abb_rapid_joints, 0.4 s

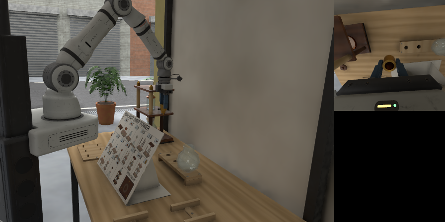R joints 14 35 103 0 41 14, 580 -131 997, 0 0 -100, -46 -89 0, 36. Torso joints 599. Base. Camera -578 -984 1293, 79 57 -22, 59 -81 3
MoveAbsJ [14.1,35.4,103.2,-0.3,41.2,13.6], vmax, fine, tool0;
g_MoveTo 35.6;
Set_torso [599.0];
Set_base [0.0,0.0,0.0];

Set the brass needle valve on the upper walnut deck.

MoveAbsJ [8.5,31.3,94.6,-0.2,54.0,18.5], vmax, fine, tool0;
g_MoveTo 27.0;
Set_base [0.3,0.0,0.0];
